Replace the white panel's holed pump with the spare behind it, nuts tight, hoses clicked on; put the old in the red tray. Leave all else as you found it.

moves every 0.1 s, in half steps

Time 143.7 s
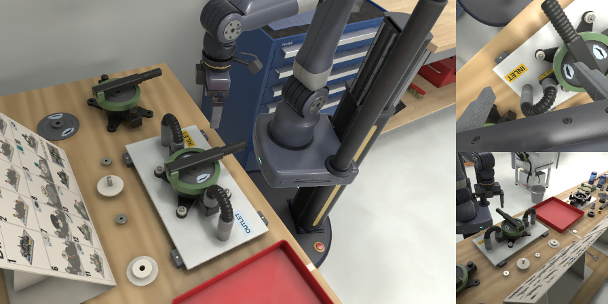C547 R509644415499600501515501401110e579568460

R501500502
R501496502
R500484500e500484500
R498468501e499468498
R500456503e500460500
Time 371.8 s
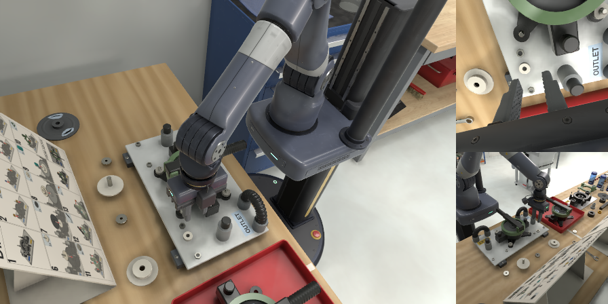C547 R503666351500600501585499552030e543557407

R487556484498506501500
R497556497
R500540503
R501520504
hold
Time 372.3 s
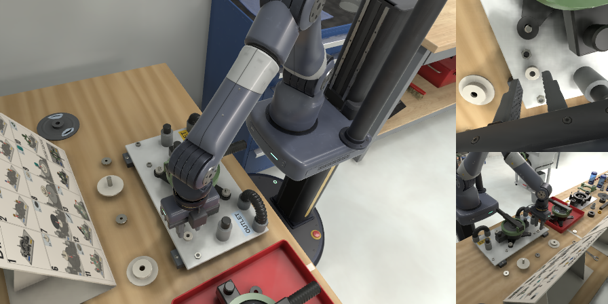C547 R501678349500600500586500550030e538563401

hold
hold
R501508502
R500520503
R500526503
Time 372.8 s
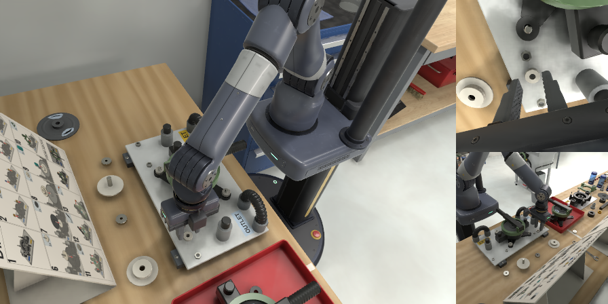C547 R501681349500600500586500550030e538564400

R501524504
R501516502
R501510502
hold
R500502503
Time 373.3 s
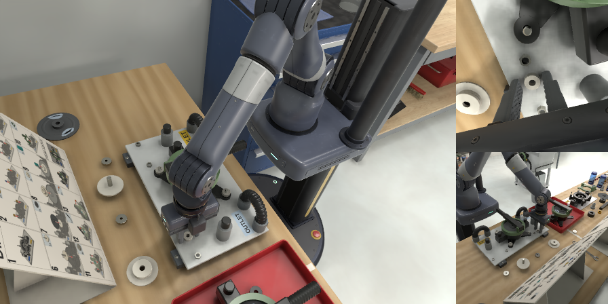C547 R501685349500600500586500550030e536566398

R500500503500500500486
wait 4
R501500502500500500495
hold
hold
R500482503
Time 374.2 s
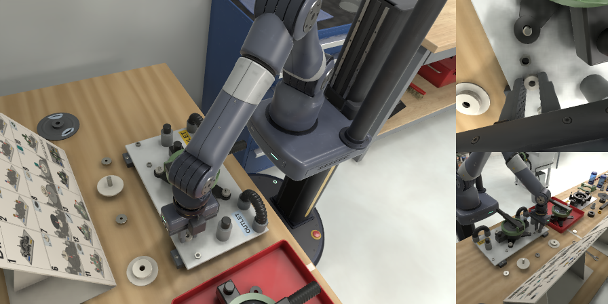C547 R501685349500600501586500550020e536566398

R501464504
R497454513497506500500
R493456526499514498500
R486474553500528500500
R480492570500540500500
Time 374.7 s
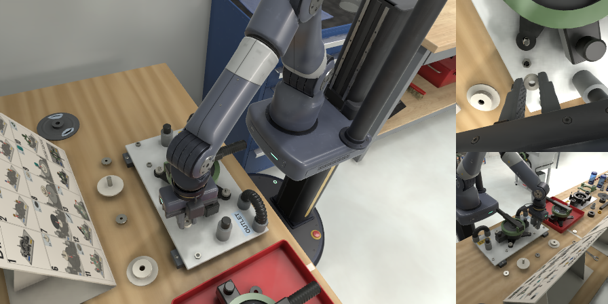C547 R500676355500600500592500540020e538560405

R482498563500536500500
R487498541501524502500
R495500522501512502500
hold
hold
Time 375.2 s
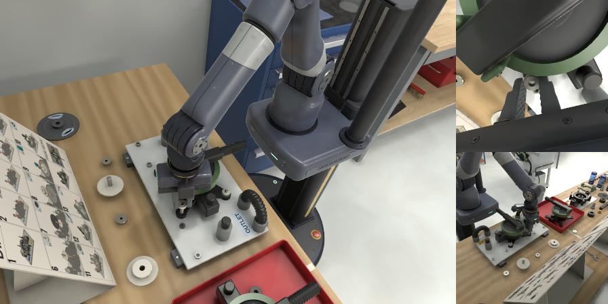C547 R497676365500600500598500521020e537558410

hold
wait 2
R500504503
R500508503
R500510503
R501508502
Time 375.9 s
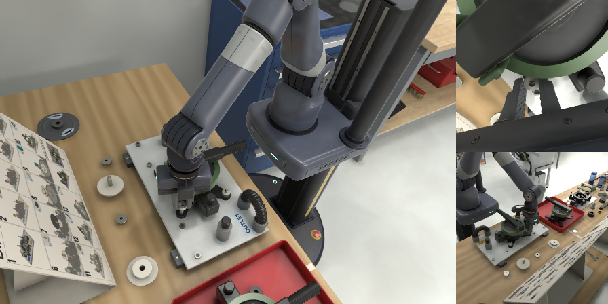C547 R496678365500600500598500521020e537558409

R501508502
R501510502
R500510503
R500508503
R501508502
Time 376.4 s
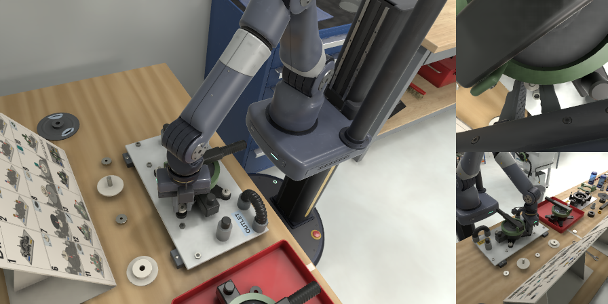C547 R496680365500600500598500521020e536560408

R501508502
R501508502
R500508503
R500506503
hold
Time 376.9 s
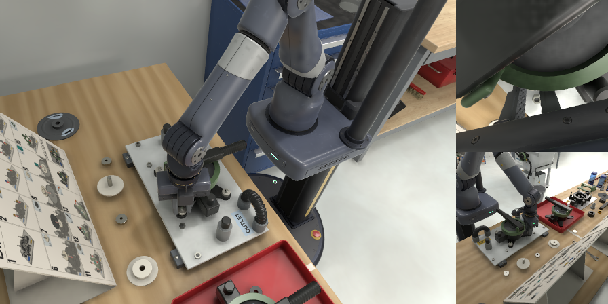C547 R497683365500600500598500521020e535561407

hold
R501500502500500500510
R501500502500500500507
hold
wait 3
R500482503
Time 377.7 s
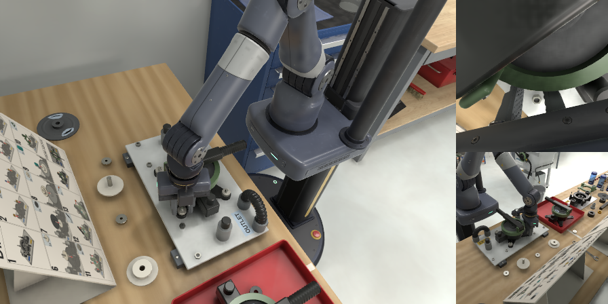C547 R497683365500600500598500521027e535561407

R500468500500498500497
R502466490500490500500
R504472479500478500500
R504484466500464500500
R504496461500456500500
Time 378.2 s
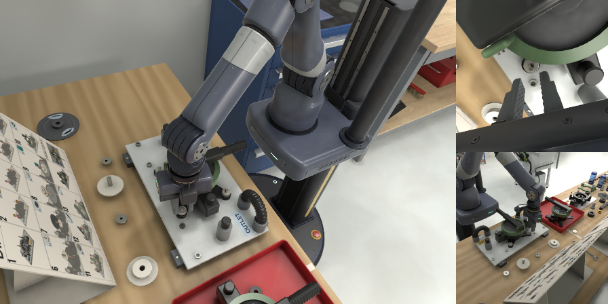C547 R497676360500600500593500537024e537559408

R505508471499466498500
R503514487499484498500
R500512497
hold
hold
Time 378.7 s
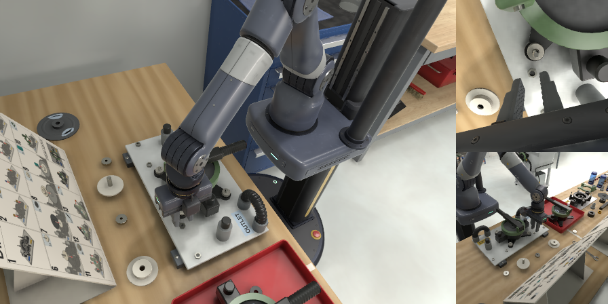C547 R498678356500600500586500551024e536562404

hold
R500510503
R500520503500502500500
R500526503
R501524502
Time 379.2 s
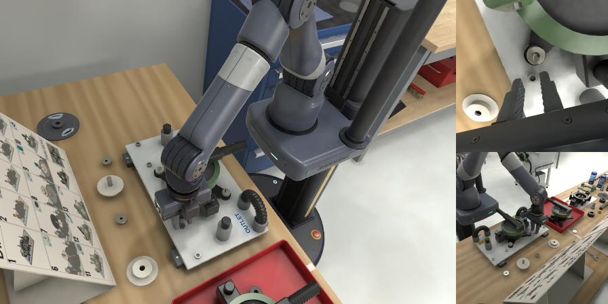C547 R497682356500600500586500550024e535563403

R501518502
R501510502
R500504503
R500502503
hold
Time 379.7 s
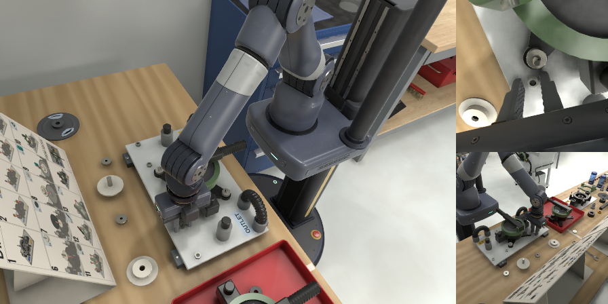C547 R497685356500600500586500550024e534565401

hold
R501498502500502500485
hold
hold
hold
